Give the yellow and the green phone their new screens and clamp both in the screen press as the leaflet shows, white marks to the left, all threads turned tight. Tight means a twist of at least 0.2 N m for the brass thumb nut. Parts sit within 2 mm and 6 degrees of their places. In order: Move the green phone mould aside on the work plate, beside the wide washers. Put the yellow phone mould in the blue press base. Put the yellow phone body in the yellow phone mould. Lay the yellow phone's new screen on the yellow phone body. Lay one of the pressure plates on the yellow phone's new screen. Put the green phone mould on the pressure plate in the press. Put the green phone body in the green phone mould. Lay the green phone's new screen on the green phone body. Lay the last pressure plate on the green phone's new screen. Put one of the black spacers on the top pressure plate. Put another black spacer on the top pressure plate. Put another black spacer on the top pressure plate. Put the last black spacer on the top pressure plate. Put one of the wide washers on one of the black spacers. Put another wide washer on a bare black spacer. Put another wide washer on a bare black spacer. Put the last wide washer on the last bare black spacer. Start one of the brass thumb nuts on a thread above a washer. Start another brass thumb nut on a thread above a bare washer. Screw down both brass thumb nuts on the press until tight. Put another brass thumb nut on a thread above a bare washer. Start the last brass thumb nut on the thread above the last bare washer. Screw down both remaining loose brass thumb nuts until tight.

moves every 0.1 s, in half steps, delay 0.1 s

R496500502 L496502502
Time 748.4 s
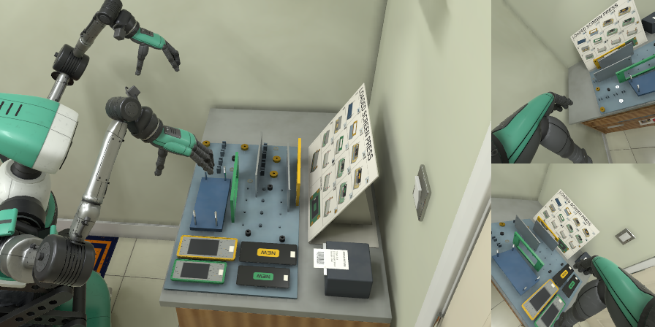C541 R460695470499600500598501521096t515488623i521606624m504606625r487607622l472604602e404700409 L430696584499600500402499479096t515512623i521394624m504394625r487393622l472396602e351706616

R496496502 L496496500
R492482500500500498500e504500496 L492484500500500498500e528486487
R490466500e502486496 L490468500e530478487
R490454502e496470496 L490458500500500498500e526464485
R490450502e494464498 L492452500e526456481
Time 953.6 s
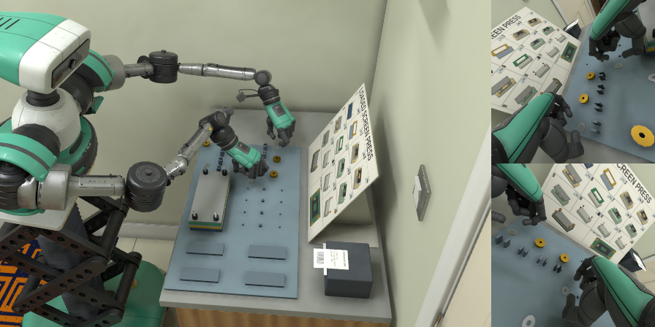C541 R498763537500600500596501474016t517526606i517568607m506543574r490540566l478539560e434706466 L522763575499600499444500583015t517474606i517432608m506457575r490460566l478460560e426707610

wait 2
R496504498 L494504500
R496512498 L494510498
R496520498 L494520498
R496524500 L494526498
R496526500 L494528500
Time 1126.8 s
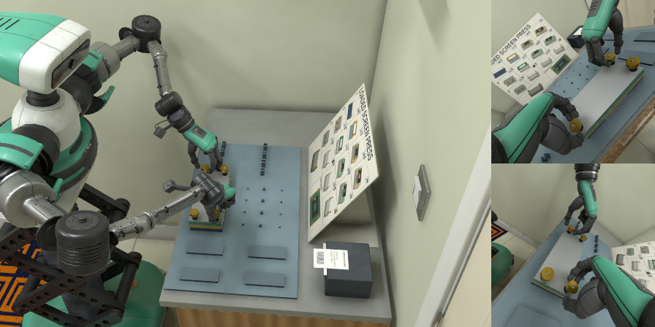C541 R475752486499600499510501600030t515524624i524569625m506569625r490541564l479539559e419681402 L464751534498600499403498526030t515476625i524431625m506431625r490459565l478460558e415685623

R498500500502390500500r500499501e562536592 L498502500504390500500e601500405
R496500500500388502500r500499501 L498502500504388502500l500501501
R496500502500388500500e557516617 L496502500504388502500e575506400
R496502502500388500500 L494504500502390502500e561478402
R498500500498392498500 L496502500504394502500e548452407
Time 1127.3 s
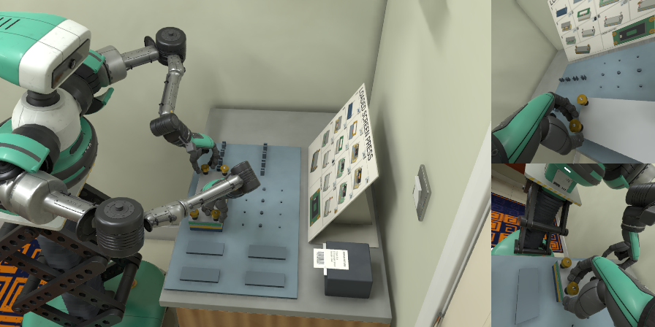C541 R475752486499600501422498562030t515524624i524569625m506570625r490540566l479539559e432688421 L464752534498600499426498433030t515476625i524431625m506431625r490459566l479461560e437686601

R496500500496420498500 L498498500504420502500e528454433
R496500500496450498500 L496498498502450502500e515474460
R496500498498466498500 L494500500500466502500e509484472
R496502498498472500500 L496500500500470500500e507484476
R496500498498472500500 L498500500500472500500e507484472
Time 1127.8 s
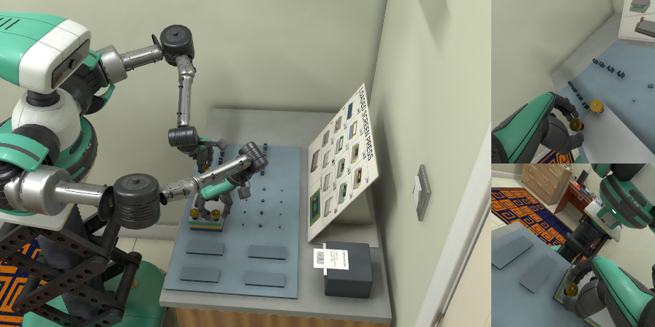C541 R475752486499600501400499499030t515524624i524569625m506570625r490540566l479539559e437687438 L464752534499600500484500401030t515476625i524431625m506431625r490459566l479461560e443675586

R496500500498472498500 L496502494500476504500e503434448
R496502500500472498500 L494504496500474504500e490382412
R496500498500474498500 L498494502500474498500e475376403
R494502496500484500500 L500494504500482498500e482434432
hold
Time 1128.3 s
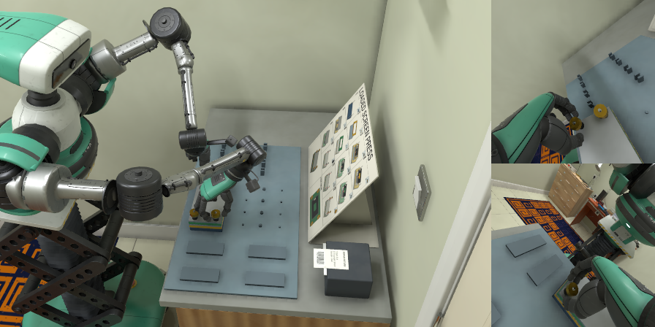C541 R475753486499600501403499476030t515524624i524569625m506570625r490540566l479539559e437686441 L464752534498600500506500400030t515476625i524431625m506431625r490459566l479461560e440654572

hold
hold
hold
Ri500501500 Lt500499500
Rt500505500i500496500m500496500 Lt500494500i500504500m500505500
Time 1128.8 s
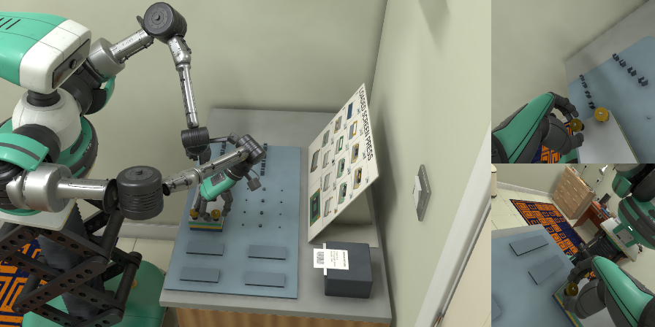C541 R475752487499600501403499474030t515524624i524569625m506570625r490540566l479539559e437686441 L464751534498600500509500400030t515476625i524431625m506431625r490459566l479461560e439651570

R494500500500500498500
Rm500496500 Lt500495500i500504500m500505500
R496502500500508500500t500499500i500496500m500495500 L498502500500508500500t500495500i500505500m500505500
R496502498500546500500 L498502500500546500500t500500499i500499500m500502500
R494502498498586500500i500496500m500501500 L496502500500586500500t500496498i500501499m500501499r500500499l500500499e499508530
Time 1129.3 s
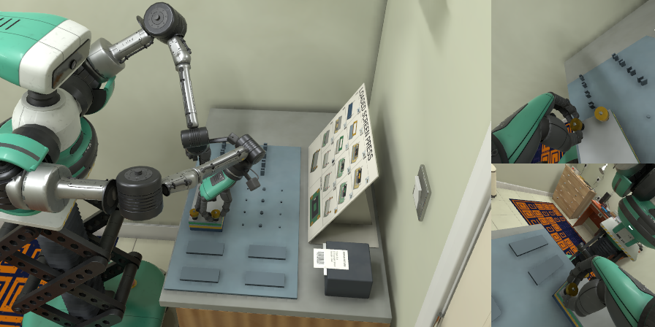C541 R475752487499600501403500476023t515527625i524565625m506565625r490540566l479539559e437686441 L464751534498600500507500400020t515471625i524434625m506436626r490459566l479461560e439651570

R496500496498606500500i500496501m500501500e489516444 L496502500500606500500t501491497i499503499m500503498r500500497l500500498e506536572
R496502498500612500500i500496500 L498502500498610500500t500488497i499506499m500505498l501500497e503568602
R498500500500612500500i500495500 L498502500498608498500r500500497e489576622
R496500500500612500500t500504499i499498499m500497499e466502419 L498502500496608498500r500500497l501499497e471578621
R498500500500612498500t500508498i498496498m500495498r500500498l500500499 L498502498498610498500e449578621
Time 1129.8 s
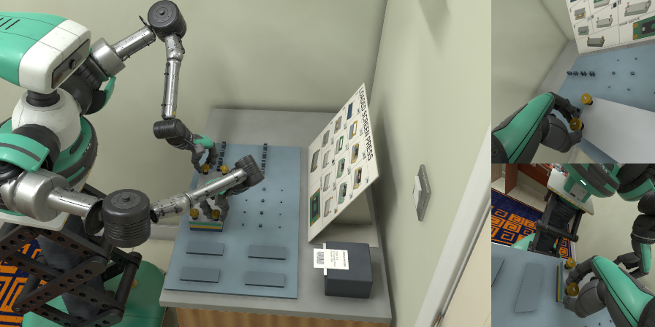C541 R475752486499600499421500562023t515526624i525560626m507566626r490540566l479539559e432688422 L464752534497600500425498433019t515469624i524434625m506436625r490459563l479461557e437660591

R498498498500612498500t501512498i498495498m499494498r500500497l501500497 L498502498498610498500t502491498r500500497l500500498e429576620
R498500498502610498500t501510498m499494498 L498502498498608498500r500500497l500500498e417574606
R500498498502608498500i499494498r500500497l501501497e463464455 L498502498498606498500
R500498498500592498500m500494498r500500497l501500498e477448481 L498500498498590498500t503490497r499499497l500499498
R500498498500576498500t501507498l500500498e492440504 L498500498498574500500
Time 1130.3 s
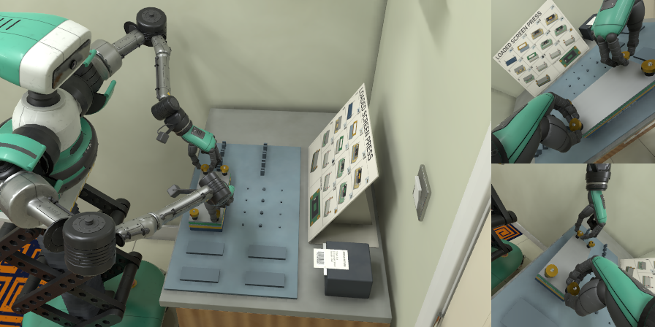C541 R474753487497600499518501598017t515531624i524560626m506565626r490540562l479540556e418677401 L464752534498600501406498534019t514470624i523436625m506436625r491459559l479460553e414678623

R502500498500566498500r500500497l500500498 L498502498498566500500e482504512
R500498496500562498500t500507498l500500498 L496502498498562500500r500499498l500499499
R498500496500560498500e507466522 L496502498498560500500
R498500496498558498500r500501498l500501498e508502508 L496500496500558502500
R500500494498558498500e512516504 L496500496500556500500e524506487
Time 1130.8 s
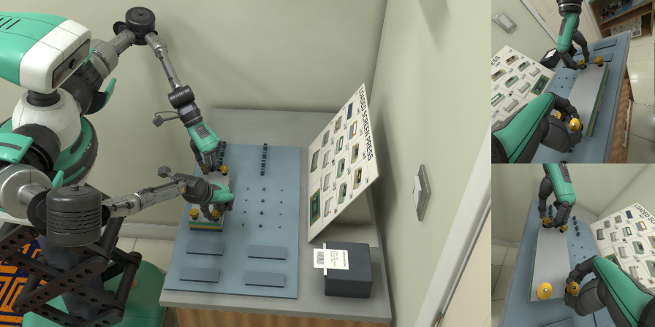C541 R474753487497600500565502576017t516531624i524561625m506565626r490540559l479540553e417664404 L464751534498600500436499577019t515470624i523436625m506437625r490458556l478459552e408679626

R500500494498564498500 L494502496500562500500e530524485
R500498496498576498500i498492497m500493497r500501499l500501499 L494502498500574502500e540534481
R500498496498586498500 L494502496500584502500
R500498494498596498500 L492502496498596502500
R500500494498606498500i498492498r499501499 L492500496498606500500
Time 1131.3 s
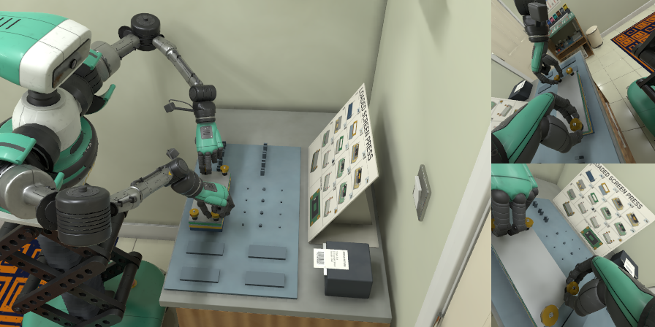C541 R474753488497600501599503515017t516531624i524561625m507565625r490541557l478541551e423668410 L465751534498600501502499600019t516470624i523435625m506437625r490458556l478459551e416684621

R500498494496612498500e552514585 L492500496498612502500
R498498494496612498500 L492500498500612502500
R496498494496612500500t498508498i498494498m499496499r500501499e542528591 L494500498500612500500t498489497i500503499r500499499l500499499
R496498494496612500500 L494500498500612500500
R494498494496612500500e528540575 L494500498502612500500t494489497i500502499e567496404
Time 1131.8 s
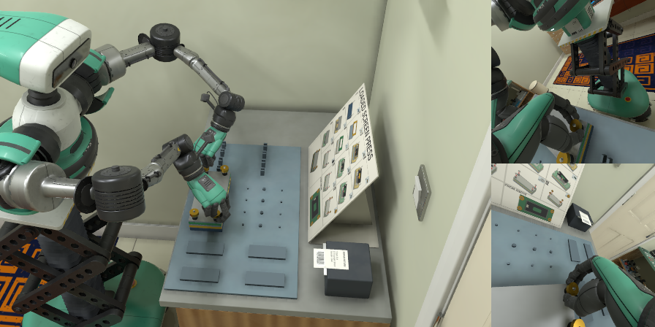C541 R475753488498600502573503431018t516530624i524559626m507564625r490542556l478541551e432671427 L464751534499600499580501560018t519470624i523437625m506437625r490458556l478458551e431686609

R494498494496608500500 L496500496502606500500
R492498494498572500500 L496500496502570500500t491490497e538492433
L494500496502530500500
hold
Rt499511497
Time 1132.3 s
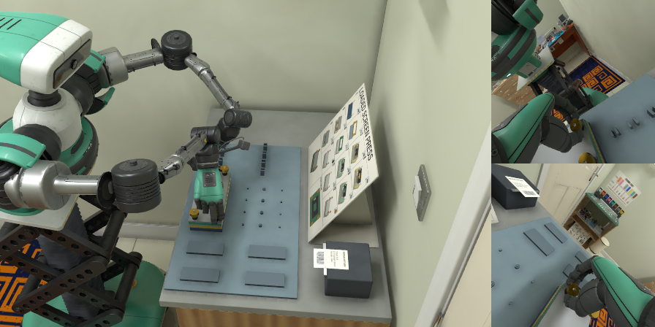C541 R476753487499600502509502400018t515529624i524559625m506564625r490543556l478541551e436678439 L464751534498600499600502493018t517470624i524436625m506437625r490457555l478458550e441684595

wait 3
Rt500506498i500498499m500498499 L494500500502500498500t496494498i500501499m500501499
Rt500501500i500499500m500499500 Lt500499500i500501500m500501500
Rt500499500i500501500m500501500 Lt500501500i500499500m500499500
R492498498500494500500t500499500i499502500m500502500 L494500500502492498500t500501500i500498500m500498500
R494500500500456500500t499499500i499502500m500503500e498488492 L494502500502454498500t499501500i500497500m500497500
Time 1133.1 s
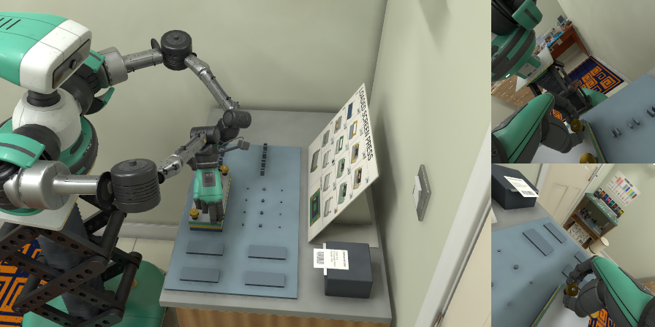C541 R475753487499600501509501400021t516527624i524561626m506564626r490543556l478541551e436678439 L464751534498600500600502493021t518473625i524436625m506437625r490457555l478458550e441684594

R494502500500414500500t499498500i500502500m500503500 L496502502502414498500t499502499i500497500m500497500
R494502500500392500500t499494500i500509500m500505500r500499502l500499502 L496504504500394498500t498504499i500496500m500494500r500501502l500501501e464508557
R494500500500390500500r500498506l500499503 L496504504500388500500r500502506l501502505
R496500500500390498500t500498500r500499505l501497504e470480427 L496502502500388500500t498503500m501496500r500501505l500502504
R496502500500390498500r500499503l501499505e464484423 L496502502500388500500t499501501i500499501r500501507l501502506
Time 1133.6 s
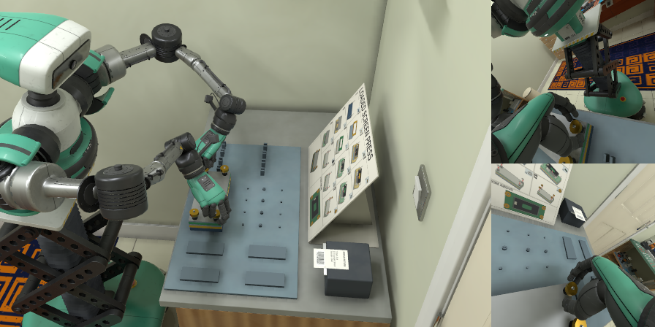C541 R475753487498600501579502439034t515521624i524570626m506570626r490541560l478540553e433672428 L464752534498600500573501568032t516477624i524430625m506430625r490459559l478459553e432685608

R496502500502390500500r500500502 L498504502500388498500t499500501i500499501l500500503
R496502498502392500500t500501500r500500502l500500503e456500425 L498504502500390498500r500501504l500500503
R496502498502400500500r500500502 L496504502500400498500t500499500r500500502l500500502
R496500498502410500500r500500502l500500502e469498459 L496502500500410498500e468490519
R498502498502422500500r500500502 L498502500500420500500r500500501
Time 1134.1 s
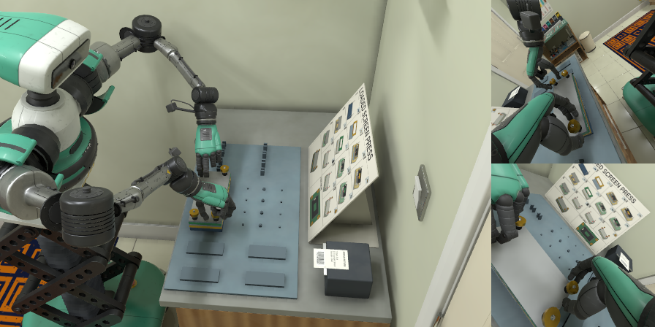C541 R474753487498600500595502530034t515522624i524571626m506571626r490541563l478539558e421668408 L464753534498600500486499599033t515478625i524429626m507429625r490460565l478460559e413685623

R498502498502434500500r500500502e492476502 L498500500500432500500
R498502498502442500500 L496502500500440498500l501500501
R500500500502446500500r500499501e506504506 L496502500500444498500
R498502500502444500500e506554486 L496504500500444500500
R498502500502440500500e509588480 L498502498500440500500
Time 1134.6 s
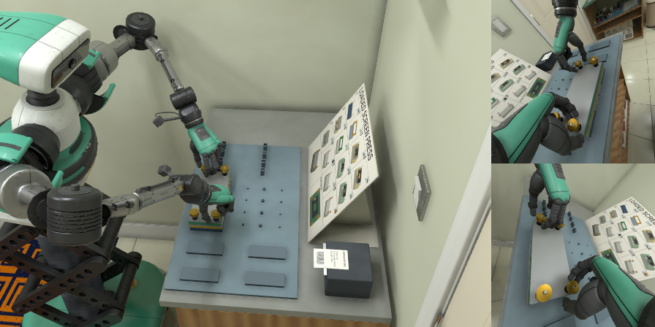C541 R474753487498600499563502577034t515522624i524571626m506571626r490540566l478539560e417664405 L464753534498600500433499575033t515477625i524429626m507429625r490460566l479461560e408684627

R496504498500438500500e512602486 L498502498500438500500
R496504498500436500500e516602500 L498502498500436498500
R496502498502422500500e525594519 L498504500502422500500
R496502500502402500500 L498504500502402500500
R498504500502390500500 L498504498502392500500
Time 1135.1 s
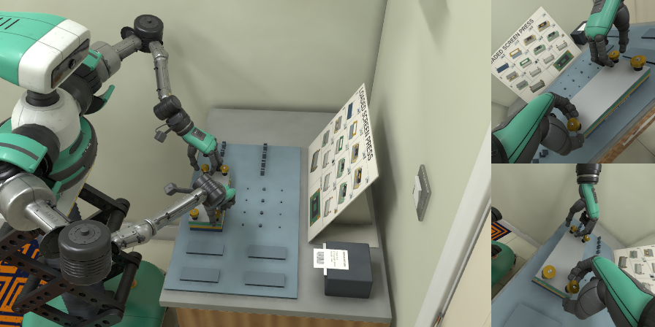C541 R475753486499600499505501600034t515523624i524571626m506571626r490540566l478539560e418686401 L464753534498600499402498519033t515477625i524429626m507429625r490460566l479461560e415684623

R498504502502392500500 L498504498502392500500
R498502502500426500500e548514575 L496504500502426500500
R496500502498468500500 L494502500502468500500
hold
hold
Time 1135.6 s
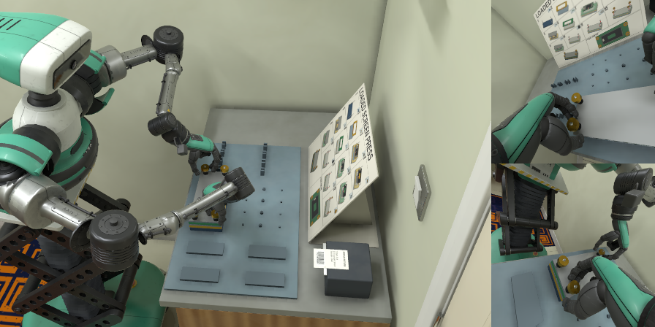C541 R475754487499600500444499583034t515523624i524571626m506571626r490540566l478539560e428692414 L464754534499600499410499457033t515477625i524429626m507429625r490460566l479461560e432687607

hold
R498502500500500500500
L500504500
R496500500
hold
